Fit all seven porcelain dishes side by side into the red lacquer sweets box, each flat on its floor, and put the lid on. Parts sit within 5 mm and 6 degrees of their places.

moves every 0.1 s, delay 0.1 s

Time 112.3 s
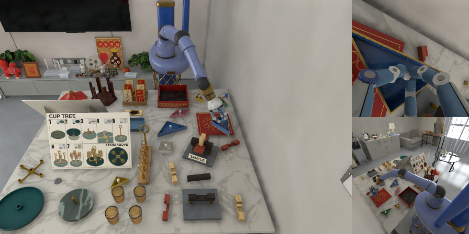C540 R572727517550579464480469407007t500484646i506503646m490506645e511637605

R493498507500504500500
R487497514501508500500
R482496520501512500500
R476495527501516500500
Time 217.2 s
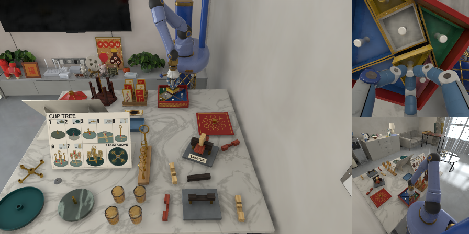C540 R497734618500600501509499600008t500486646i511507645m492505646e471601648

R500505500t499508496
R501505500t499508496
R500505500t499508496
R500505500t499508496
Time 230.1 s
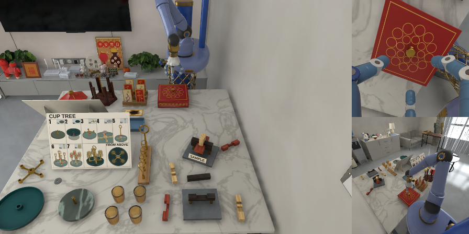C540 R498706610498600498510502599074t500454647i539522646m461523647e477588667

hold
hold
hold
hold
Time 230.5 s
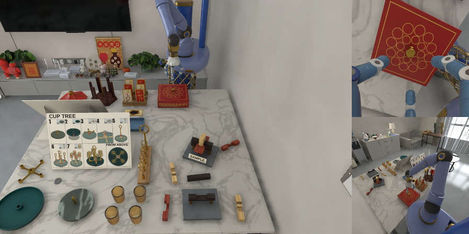C540 R498706610498600498510502599074t500454647i539522646m461523647e477588667

done
